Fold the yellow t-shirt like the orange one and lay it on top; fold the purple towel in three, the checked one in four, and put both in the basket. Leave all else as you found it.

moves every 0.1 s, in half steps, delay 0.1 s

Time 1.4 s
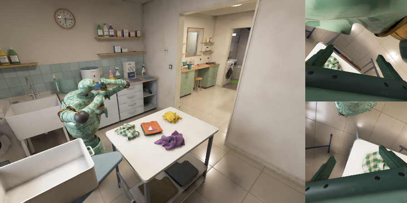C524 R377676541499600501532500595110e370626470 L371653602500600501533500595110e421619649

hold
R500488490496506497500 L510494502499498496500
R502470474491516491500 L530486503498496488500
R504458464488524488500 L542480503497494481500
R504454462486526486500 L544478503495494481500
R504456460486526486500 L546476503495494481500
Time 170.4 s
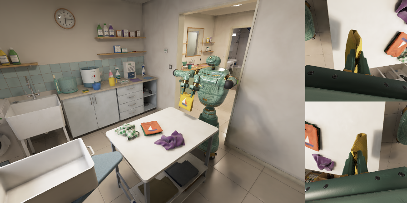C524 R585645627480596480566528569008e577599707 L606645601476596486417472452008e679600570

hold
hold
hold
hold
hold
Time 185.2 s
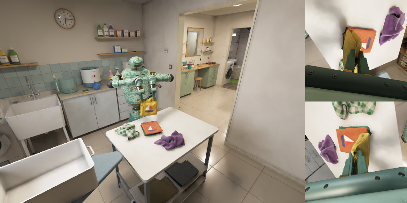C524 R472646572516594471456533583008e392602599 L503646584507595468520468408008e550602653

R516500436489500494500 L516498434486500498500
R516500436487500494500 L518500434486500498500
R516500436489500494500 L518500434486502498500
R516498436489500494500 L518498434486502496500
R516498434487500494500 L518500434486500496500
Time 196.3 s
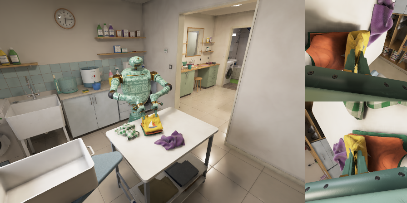C524 R476683552530574440467567566008e391633602 L508683563512574434513433427008e546632654

R493526517498502500500 L493528517498502500500
R493528517 L495526517e507510507
R493526517498502498500 L496526515498502500500
R494526515496502497500 L494526511498502500500
R494526513 L492526511496502499500
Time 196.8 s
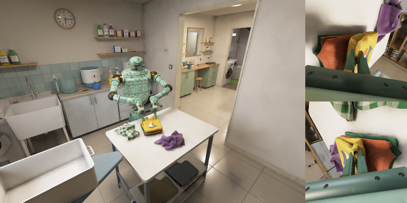C524 R475690557529573438469568566008e389638603 L507690567511573433512432428008e547636656

R494526513498502500500 L494526511496502499500
R494526511496502499500e497510506 L496526512496502499500
R496524510 L497524508
R499514506 L497514506498500500500
R499506504
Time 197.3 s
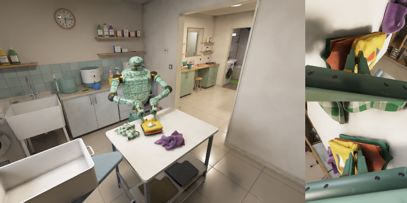C524 R474697559529571436471570565008e388642605 L506697569510571430510430430008e547640658

hold
hold
hold
R500498498500500500510 L502498498500500500510
R501496496500500500513 L503496496500500500513
R501492494 L503494494
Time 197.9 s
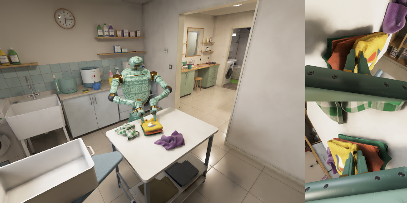C524 R474698560529571436471571565017e389642605 L506698569510570430510429430008e547641658

R501490492500500500511 L501490492500500500511
R501490492 L501490492
R501494496 L501492496
R497496508 L499494508
R493496519 L495498519
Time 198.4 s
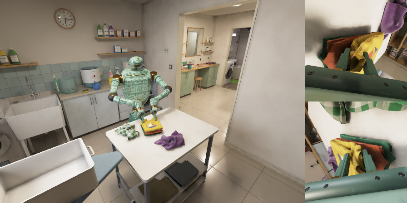C524 R474696558529571436471570565032e389641605 L506696567510571430510429430032e547640658

R492498525 L492500525
R492500525 L490500525
R492502525 L490500523
R490502525 L490500525
R490500525 L492500527
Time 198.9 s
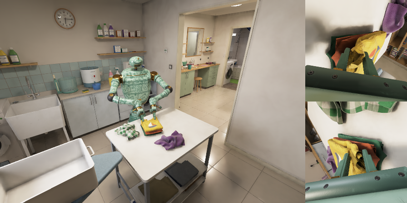C524 R472696563529571436471571565032e386643605 L504696573510570430510429430032e549641660

R492500527 L489500529
R491500529 L489500529
R489500529 L489500529
R489498529 L489500529e507500505
R489498529500500500504 L489498529500500500504
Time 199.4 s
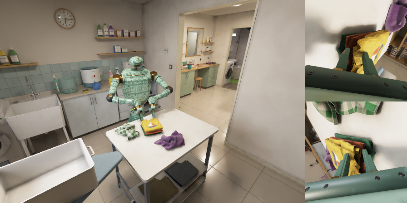C524 R470696570529571436471571565032e383644606 L502696580510570430510429430032e551643663

R489494529 L490492527
R491486529500500500506e490496500 L490486527500500500503
R491482529e490494498 L489482529
R490478527500500500504 L492478527502500500504
R490468523504500503500 L492468523506500501500
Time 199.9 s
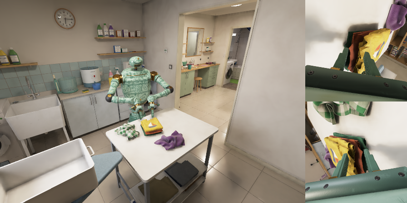C524 R467694578529571436471571564040e380645607 L499694587510570430510429430040e553643664

R493452517508500503503 L493452517508500501503
R496446515510500504500 L494446515510500502500
R496444515511500506503 L494444515512500502503
R496444515511500506500 L494444513512500502500
R496446514509500506500 L496448514512500502500
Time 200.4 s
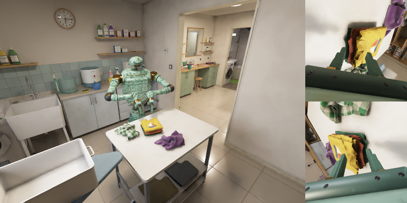C524 R465682583527575440469566569050e379640605 L498682592509575435511434425050e555637663

R496468510506500503500 L496468510
R499488504 L497486504
hold
hold
hold
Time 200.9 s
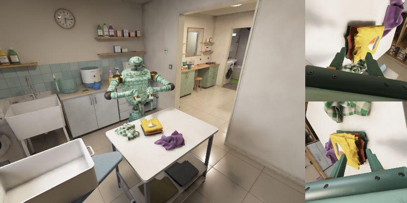C524 R465675585526579444467562572050e380636603 L497675594508579439511438422050e555632661

hold
B501498502
B504491508
B509482518
B514473527
R496500497 B519465535
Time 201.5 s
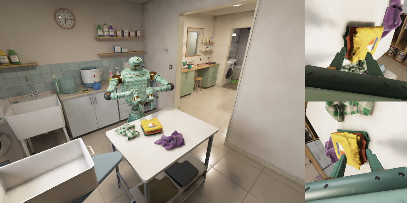C524 R465675582528579445465562570050e380636599 L497675592511579439514438423050e554632661

B523459541
B525454545
B526452547
B526452548
B525454547
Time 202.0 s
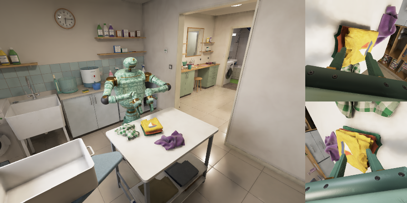C524 R468675567536579450454562564050e381636573 L498675582520579442526438426050e544632660

B523458542
B520463537
B516470529
B511479521
B506488512
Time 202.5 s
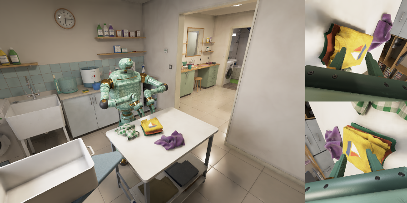C524 R473675555542579455446562557050e386636547 L500675574528579445536438430050e535632657

hold
hold
hold
hold
hold
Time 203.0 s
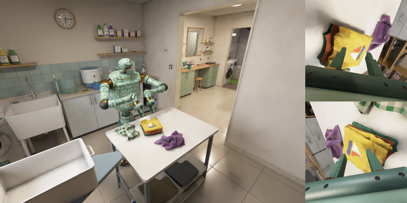C524 R474675555543579456445562556050e387636544 L501675574528579445537438430050e534632657

R501490492493488507500 L509490497506510491500
R502480484486478514503 L517480495511520483503
R503474478483472518500 L520476491511526480500
R503476478485472518500 L520476491511526480500
R503476480485472520500 L521476493514526478500
